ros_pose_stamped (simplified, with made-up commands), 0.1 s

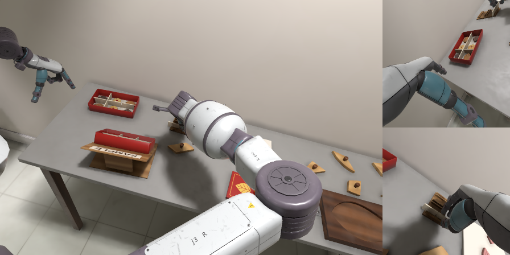R 847 -46 51, 8 -7 -99, 96 29 5, 13, tips 21 41 153, 34 75 155, 9 75 155. L 638 497 79, -7 2 -100, -97 22 7, 105, tips 70 38 134, 34 -130 154, 8 -44 91. Base. Camera 192 -356 802, 64 27 -72, 52 -84 14
right_pose: {position: {x: 0.8474, y: -0.0462, z: 0.0506}, orientation: {x: 0.597, y: 0.800, z: -0.004, w: 0.051}}
right_gripper: {position: 0.0133}
right_thumb: {thumb_x: 0.0212, thumb_y: 0.0412, thumb_z: 0.1530}
right_index: {index_x: 0.0341, index_y: 0.0747, index_z: 0.1548}
right_middle: {middle_x: 0.0092, middle_y: 0.0751, middle_z: 0.1549}
left_pose: {position: {x: 0.6381, y: 0.4966, z: 0.0790}, orientation: {x: 0.622, y: -0.782, z: -0.029, w: 0.021}}
left_gripper: {position: 0.1050}
left_thumb: {thumb_x: 0.0699, thumb_y: 0.0383, thumb_z: 0.1335}
left_index: {index_x: 0.0335, index_y: -0.1297, index_z: 0.1537}
left_middle: {middle_x: 0.0079, middle_y: -0.0444, middle_z: 0.0905}
base: {forward: 0.0000, left: 0.0000, turn_left: 0.000}

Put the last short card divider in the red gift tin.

right_pose: {position: {x: 0.8470, y: -0.0462, z: 0.0462}, orientation: {x: 0.597, y: 0.801, z: -0.004, w: 0.051}}
right_thumb: {thumb_x: 0.0212, thumb_y: 0.0405, thumb_z: 0.1530}
right_index: {index_x: 0.0341, index_y: 0.0748, index_z: 0.1548}
left_pose: {position: {x: 0.6380, y: 0.4966, z: 0.0793}, orientation: {x: 0.622, y: -0.782, z: -0.029, w: 0.021}}
left_gripper: {position: 0.1048}
left_thumb: {thumb_x: 0.0699, thumb_y: 0.0392, thumb_z: 0.1330}
left_index: {index_x: 0.0330, index_y: -0.1296, index_z: 0.1536}
left_middle: {middle_x: 0.0079, middle_y: -0.0444, middle_z: 0.0904}
base: {forward: 0.0000, left: 0.0002, turn_left: 0.000}
